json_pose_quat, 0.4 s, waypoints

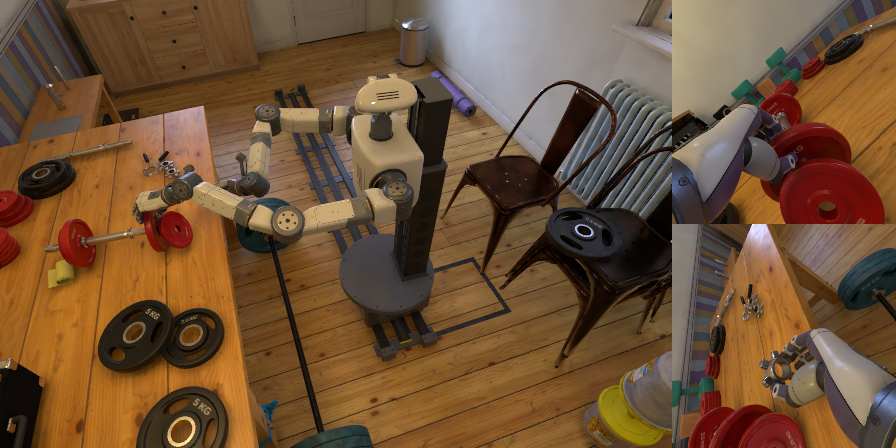R 674 -100 867, 99 -2 -10, -7 -82 -57, 39, tips 15 26 124, 21 76 125, 4 84 125, -12 76 122, -28 78 109. L 841 24 914, 39 -10 -91, -89 22 -40, 19, tips 18 -32 123, 20 -68 126, 4 -64 126, -12 -63 121, -28 -63 110. Base. Camera 406 1026 1806, -12 -66 -74, -97 23 -6
{"right": {"position": [0.674, -0.100, 0.867], "rotation": [0.195, -0.706, 0.229, -0.641], "gripper": 0.039, "thumb": [0.015, 0.026, 0.124], "index": [0.021, 0.076, 0.125], "middle": [0.004, 0.084, 0.125], "ring": [-0.012, 0.076, 0.122], "little": [-0.028, 0.078, 0.109]}, "left": {"position": [0.841, 0.024, 0.914], "rotation": [0.126, -0.604, 0.770, -0.164], "gripper": 0.019, "thumb": [0.018, -0.032, 0.123], "index": [0.020, -0.068, 0.126], "middle": [0.004, -0.064, 0.126], "ring": [-0.012, -0.063, 0.121], "little": [-0.028, -0.063, 0.110]}, "base": [0.000, 0.000, 0.000]}

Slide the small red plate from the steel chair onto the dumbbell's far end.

{"right": {"position": [0.674, -0.100, 0.868], "rotation": [0.196, -0.705, 0.229, -0.642], "gripper": 0.024, "thumb": [0.018, 0.058, 0.112], "index": [0.019, 0.064, 0.122], "middle": [0.006, 0.063, 0.120]}, "left": {"position": [0.845, 0.024, 0.924], "rotation": [0.136, -0.602, 0.767, -0.174], "gripper": 0.004, "thumb": [0.019, -0.063, 0.109], "index": [0.020, -0.048, 0.119], "middle": [0.004, -0.056, 0.122], "ring": [-0.012, -0.061, 0.120], "little": [-0.027, -0.061, 0.109]}}
